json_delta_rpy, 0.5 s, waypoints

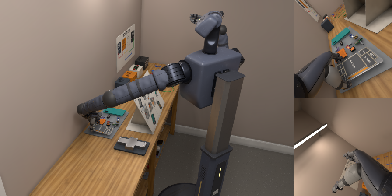R 528 -295 657, 63 77 11, 77 -64 5, 96, tips 15 -12 123, 21 106 124, 4 106 125, -13 107 122, -28 104 102. L 512 478 35, 1 0 -100, -65 76 -1, 69, tips 15 -5 124, 23 -89 125, 6 -89 125, -9 -40 59, -21 -39 53. Base. Camera -921 1058 1135, 71 -49 -50, -55 -83 4

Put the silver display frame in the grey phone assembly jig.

{"right": {"position": {"x": -0.6, "y": -0.3, "z": 0.2}, "rotation": {"roll": 0.0, "pitch": -0.2, "yaw": 0.0}, "thumb": {"thumb_x": 0.0, "thumb_y": 0.1, "thumb_z": 0.0}}, "left": {"position": {"x": -34.9, "y": -21.4, "z": 42.4}, "rotation": {"roll": 1.9, "pitch": 1.7, "yaw": -14.2}, "grip": 0.57, "thumb": {"thumb_x": 0.0, "thumb_y": -20.0, "thumb_z": -1.0}, "index": {"index_x": -0.4, "index_y": 9.6, "index_z": 0.1}, "middle": {"middle_x": -0.4, "middle_y": 11.5, "middle_z": -1.1}, "ring": {"ring_x": -1.0, "ring_y": -1.0, "ring_z": -1.7}, "little": {"little_x": -0.4, "little_y": -2.0, "little_z": -2.5}}, "base": {"forward": -0.2, "left": 0.0, "turn_left": 0.0}}
